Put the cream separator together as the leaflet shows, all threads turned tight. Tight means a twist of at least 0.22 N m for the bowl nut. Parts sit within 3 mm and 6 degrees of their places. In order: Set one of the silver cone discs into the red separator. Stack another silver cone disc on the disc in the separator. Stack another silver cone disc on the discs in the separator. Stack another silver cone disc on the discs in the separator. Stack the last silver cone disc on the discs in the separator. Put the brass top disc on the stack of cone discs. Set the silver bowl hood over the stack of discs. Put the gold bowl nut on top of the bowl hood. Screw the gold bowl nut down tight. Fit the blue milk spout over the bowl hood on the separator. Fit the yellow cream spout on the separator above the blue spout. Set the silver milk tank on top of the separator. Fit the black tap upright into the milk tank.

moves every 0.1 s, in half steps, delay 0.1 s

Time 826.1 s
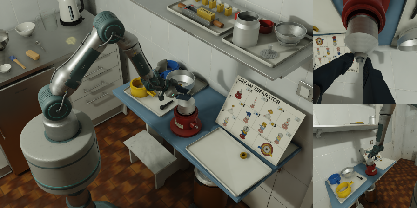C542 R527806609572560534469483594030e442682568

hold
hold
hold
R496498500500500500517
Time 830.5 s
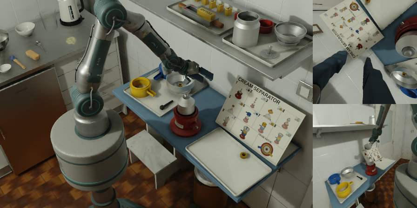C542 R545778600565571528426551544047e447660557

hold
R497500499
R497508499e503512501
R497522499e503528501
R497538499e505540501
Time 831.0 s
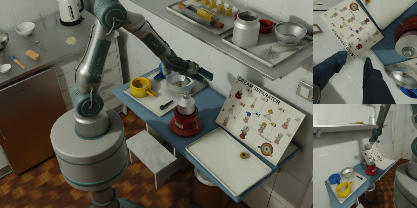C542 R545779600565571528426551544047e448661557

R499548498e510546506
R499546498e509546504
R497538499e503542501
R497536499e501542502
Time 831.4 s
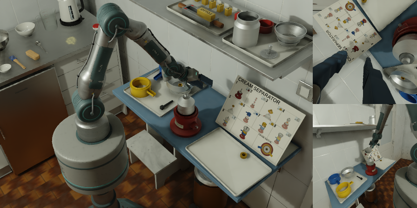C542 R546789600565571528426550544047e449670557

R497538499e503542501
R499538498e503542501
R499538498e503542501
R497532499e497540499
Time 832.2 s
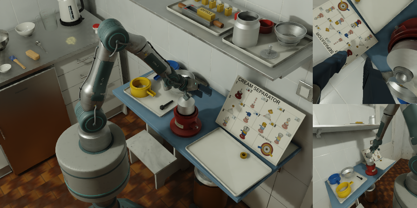C542 R545803600565571528426551544047e447685557

hold
hold
R511496487499504503500
R527494470498506508500
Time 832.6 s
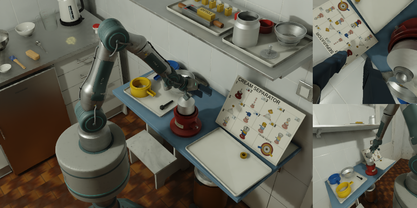C542 R545803600565571528426551544047e447685557

R548494451496510516500
R564494435493516520500
R569502427493516523500
R568510423494516525500
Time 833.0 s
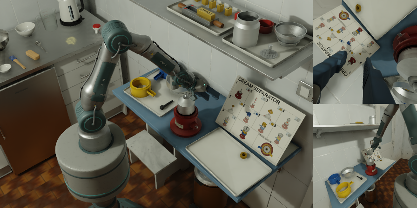C542 R555802591559578520425544549047e452686555

R567522424493516523500
R565534429493516523500
R560546437493516523500
R555554440493514523500
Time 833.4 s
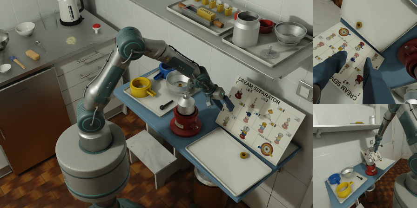C542 R570807574544589510423532556047e466694552

R547564447494512522500
R543572451496510521503
R541576455496508521500
R539578456499508522500
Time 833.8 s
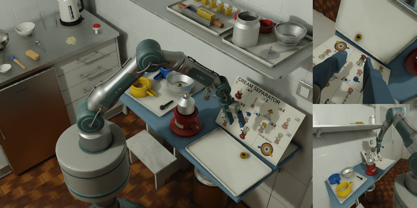C542 R582821562528596504424520562047e484708550

R537580460499508522500
R533580462498508520500
R523580472497506518500
R512576481498504517500
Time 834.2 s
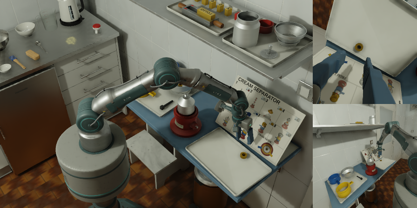C542 R591839553511599501426507566050e500729546

R502556492498502513500
R499534498500500507500
R497512502
R496502500
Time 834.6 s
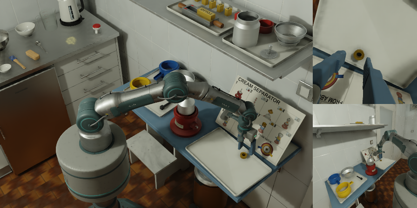C542 R593852550500600501426499568050e507745545

hold
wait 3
R497496502
hold
R497496502
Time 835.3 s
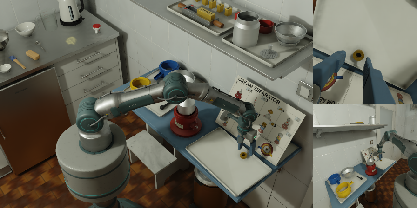C542 R593853550500600501426500568050e508746545

hold
hold
R497512499
R496528498497500499500
R495536496
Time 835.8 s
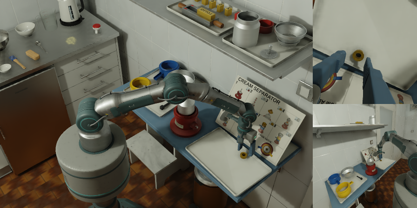C542 R593855550500600500426500568050e508746545

R498530497
R500524496
R499516498
hold
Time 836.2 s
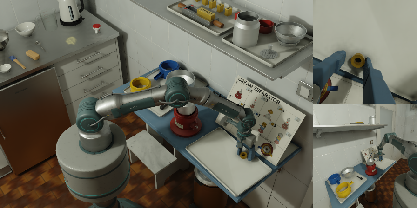C542 R593862549500600499426500568050e509751545

hold
hold
R498498501500500500476
hold
hold
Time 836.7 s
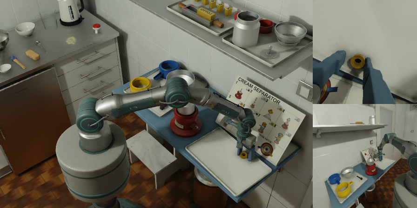C542 R593863549500600499426500568050e510752545

hold
hold
hold
hold
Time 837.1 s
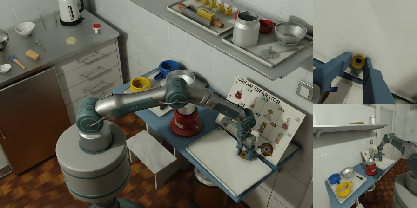C542 R593863549500600499426500568035e510752545

hold
R496478500
R490456503500496500500
R470434513500478500500
R447424524500460500500
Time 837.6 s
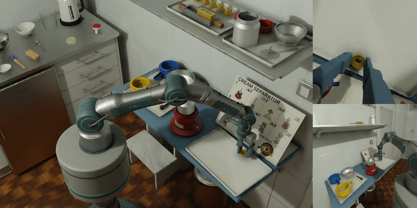C542 R592857550500600500424500565035e509749545

R432422531500450500500
R426430532498446501500
R424434533498442501500
R425436535499442503500
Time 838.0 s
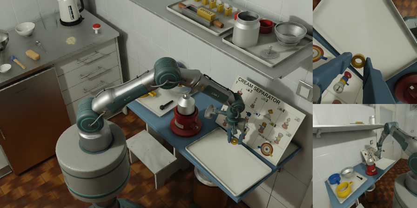C542 R577842556501600499405501531035e499727548

R427434534499442503500
R427436534499442503500
R426436532501442502500
R427436534501442502500
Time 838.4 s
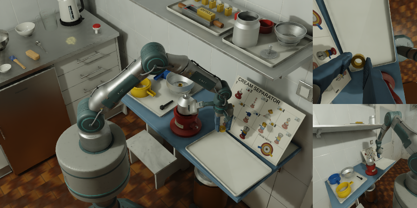C542 R562829564501600500401501487035e486711552

R429436533498442501500
R430438534498442501500
R433442537501442502500
R436446538501442502500
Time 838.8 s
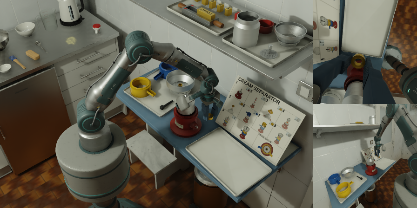C542 R547816571501600500416501445035e472698554

R442450539498442501500
R445454541498442501500
R448460547500442500500
R452466549501444502500
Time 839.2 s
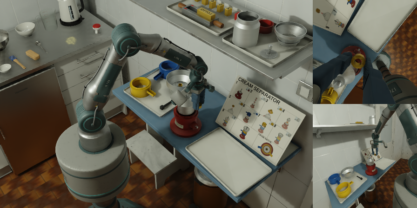C542 R534806580501600499448500414035e460690556

R459472552501444502500
R467480554500444500500
R473488557502446499500
R482496557502452499500
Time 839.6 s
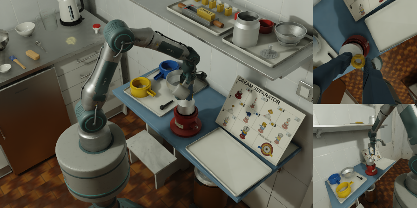C542 R526801592500600499489500401035e453687558

R489502544500464500500
R494502529501478502500
R498498513503490501500
hold
